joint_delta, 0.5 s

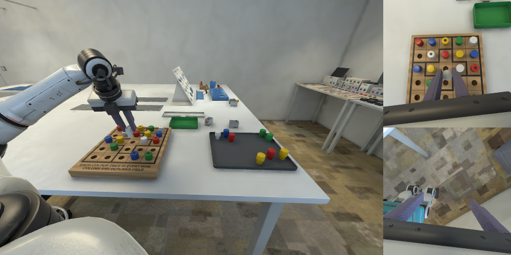R joints 2 139 25 95 -36 104 -158, 328 -339 275, 0 0 -100, 0 -100 0, 128. L joints 95 106 -64 116 -100 104 55, 312 587 115, 28 32 -90, 77 -64 1, 26. Torso joints 378. Base. Head 45 28. Camera 135 64 375, 63 62 -46, 70 -71 0

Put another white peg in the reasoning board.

L437671522484526433427491 B500500500
